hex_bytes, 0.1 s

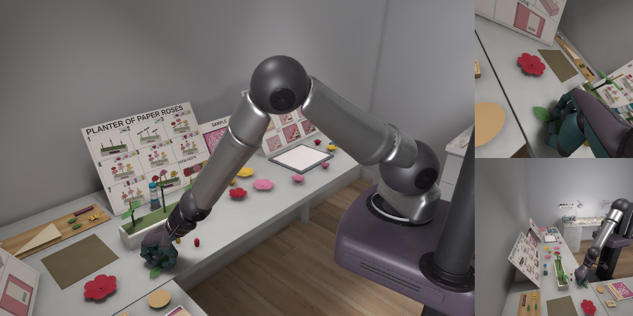R -215 644 676, 0 100 0, -95 0 32, 5, tips 18 30 107, 19 56 109, 7 44 67, -10 41 59, -21 41 53. Base. Camera 645, -1 44 90, 100 2 0

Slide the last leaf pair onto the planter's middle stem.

8017FA71B800800800FFF800800800800800800800800800800800800800800800800800800
